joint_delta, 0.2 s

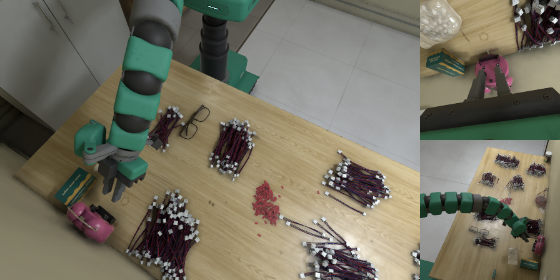R joints -10 25 -7 7 -23 15 42, 891 223 96, 65 -6 -76, 10 99 0, 20. Torso joints 239. Camera 885 486 651, -37 -21 -90, -50 86 0

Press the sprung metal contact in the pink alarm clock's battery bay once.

R502513501490478498506500
